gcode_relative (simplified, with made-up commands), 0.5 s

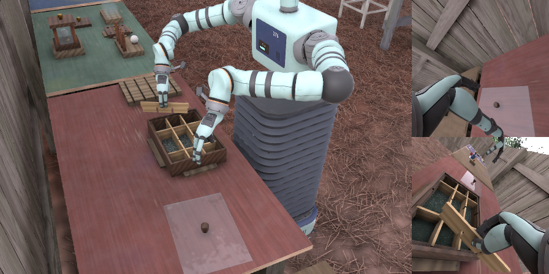R 485 -110 123, 3 4 -100, 53 84 5, 0, tips 14 33 104, 19 46 104, 5 46 105. L 535 325 233, 0 0 -100, -81 -58 0, 81, tips 13 10 103, 18 -89 104, 3 -90 105. Base. Camera 912 1065 922, -36 -70 -61, -89 46 0

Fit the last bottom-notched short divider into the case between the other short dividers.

T1 G91 G1 X-18.7 Y127.5 Z-4.5 A0.6 B-0.7 C24.1 S0.0
T2 G91 G1 X0.0 Y0.6 Z-0.2
